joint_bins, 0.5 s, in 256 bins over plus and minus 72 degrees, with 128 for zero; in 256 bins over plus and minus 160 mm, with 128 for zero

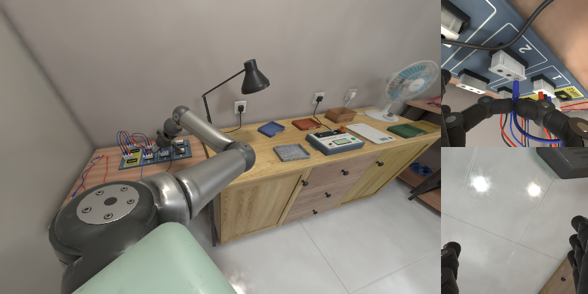R joints -9 107 -8 135 -66 0 45, 322 -413 -6, 0 0 -100, 0 100 0, 126, tips 0 -75 145, 23 74 147, 0 74 147, -23 74 147. L joints 73 0 79 105 64 -11 -171, 319 728 59, -15 62 -77, -97 -25 -1, 0, tips 0 10 129, 23 -80 144, 0 -8 131, -23 -85 142. Torso joints 603. Base. Head 45 38. Camera 113 57 553, 56 56 -62, 71 -71 0

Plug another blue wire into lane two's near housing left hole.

128 128 128 128 128 128 128 255 128 128 128 128 128 128 128 128 128 128 128 128 128 128 128 128 128 128 129 0 128 128 128 128 129 129 128 128 128 128 131 129 128 128 128 128 128 128
